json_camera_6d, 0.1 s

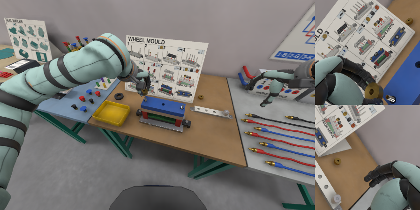R 335 -33 355, 0 64 76, 2 -76 64, 65, tips 13 1 104, 20 78 106, 5 78 106. L -54 -57 420, 0 63 77, -43 70 -57, 22, tips 13 -21 104, 20 -56 105, 5 -56 105. Base. Head 1 39. Camera 1304, 0 -64 -77
{"right": {"position": [0.335, -0.033, 0.355], "rotation": [-1.000, -0.013, 0.012, 0.017, -0.765, 0.644], "gripper": 0.065, "thumb": [0.013, 0.001, 0.104], "index": [0.020, 0.078, 0.106], "middle": [0.005, 0.078, 0.106]}, "left": {"position": [-0.054, -0.057, 0.420], "rotation": [0.905, 0.329, -0.271, -0.426, 0.700, -0.574], "gripper": 0.022, "thumb": [0.013, -0.021, 0.104], "index": [0.020, -0.056, 0.105], "middle": [0.005, -0.056, 0.105]}, "base": [0.000, 0.000, 0.000], "head": [0.010, 0.676]}

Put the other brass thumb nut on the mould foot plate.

{"right": {"position": [0.335, -0.034, 0.357], "rotation": [-1.000, -0.013, 0.012, 0.017, -0.765, 0.644], "gripper": 0.065, "thumb": [0.012, 0.000, 0.104], "index": [0.020, 0.079, 0.106], "middle": [0.005, 0.078, 0.106]}, "left": {"position": [-0.050, -0.048, 0.421], "rotation": [0.904, 0.328, -0.276, -0.428, 0.695, -0.578], "gripper": 0.007, "thumb": [0.014, -0.035, 0.101], "index": [0.019, -0.049, 0.103], "middle": [0.005, -0.050, 0.103]}, "base": [0.000, 0.000, 0.000], "head": [0.012, 0.676]}
